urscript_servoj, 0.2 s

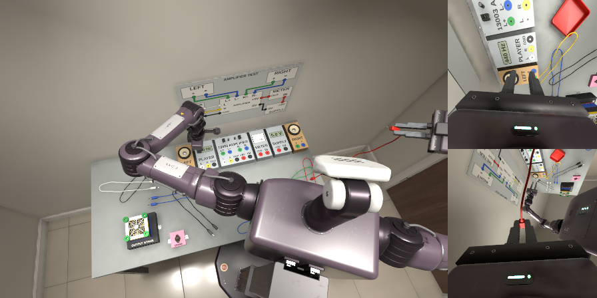R joints 56 84 -12 117 -67 59 51, 380 -202 1438, 11 89 -44, -92 -7 -38, 11. L joints 70 88 -88 107 -73 -6 -147, 363 443 994, 0 0 -100, -96 -26 0, 27. Torso joints 874. Base. Camera -132 181 2067, 43 12 -89, 28 -96 0
servoj([0.9731, 1.4702, -0.2023, 2.0377, -1.1753, 1.0294, 0.8950]) # right
rq_move(230) # right
servoj([1.2209, 1.5294, -1.5347, 1.8616, -1.2739, -0.1009, -2.5574]) # left
rq_move(192) # left
set_torso([0.874])
set_base([0.000, 0.000, 0.0000])

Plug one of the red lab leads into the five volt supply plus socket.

servoj([0.9779, 1.4667, -0.2053, 2.0375, -1.1783, 1.0276, 0.8959]) # right
rq_move(255) # right
set_base([0.000, 0.000, 0.0001])
